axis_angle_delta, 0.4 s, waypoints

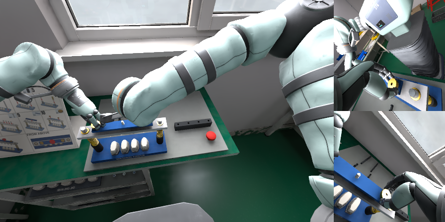R 422 3 204, 0 -1 -100, 99 -16 0, 21, tips 13 22 104, 20 55 105, 5 56 105. L 422 168 204, 0 0 -100, 57 82 0, 20, tips 12 -23 104, 20 -55 105, 5 -56 105. Base. Head -9 41. Camera 151 -11 550, 64 -12 -76, -16 -99 2

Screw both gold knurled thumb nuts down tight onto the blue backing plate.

right position: 0.0 0.0 0.0; rotation: 0.01 0.00 1.00 26.7; gripper: 2.8; thumb: -0.1 -0.3 0.0; index: 0.0 0.4 0.0; middle: 0.0 0.3 0.0
left position: 0.0 0.0 0.1; rotation: 0.02 0.00 1.00 27.1; gripper: 2.7; thumb: 0.0 0.3 0.0; index: 0.0 -0.4 0.0; middle: 0.0 -0.3 0.0
base: 0.0 0.0 0.0
